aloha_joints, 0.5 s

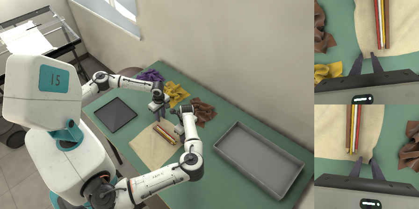R joints 93 26 -103 76 -85 79 -41, 545 -150 13, 0 0 -100, 100 1 0, 34. L joints 90 12 -100 65 94 -81 -36, 551 59 13, 0 0 -100, -100 -1 0, 31. Torso joints 273. Base. Camera 82 -532 1025, 40 52 -76, 74 -67 -7
[1.574, 0.205, -1.737, 1.141, 1.642, -1.421, -0.635, 0.24, 1.616, 0.455, -1.794, 1.325, -1.483, 1.385, -0.718, 0.26, 0.273, 0.000, 0.000, 0.000]

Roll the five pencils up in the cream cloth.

[1.574, 0.215, -1.737, 1.171, 1.638, -1.418, -0.615, 0.19, 1.617, 0.467, -1.796, 1.350, -1.486, 1.382, -0.704, 0.19, 0.272, 0.000, 0.000, 0.000]
